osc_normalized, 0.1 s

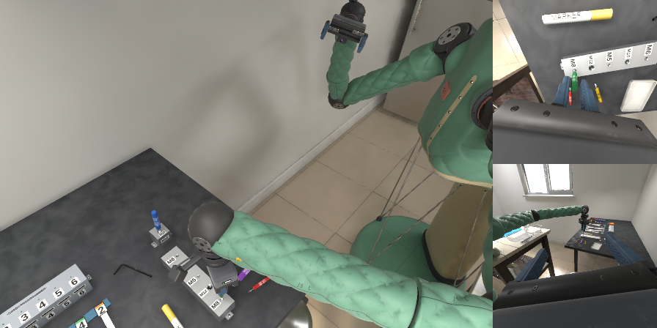R 513 -55 365, 23 97 -7, 95 -21 22, 110. L 774 655 100, 0 0 -100, 52 -85 0, 20. Camera 661 1010 798, 11 -73 -68, -99 -14 -1

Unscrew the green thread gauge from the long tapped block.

[0.000, 0.000, 0.000, 0.000, 0.000, 0.000, -1.00, -0.004, -0.001, 0.000, -0.001, 0.001, -0.023, 0.63]
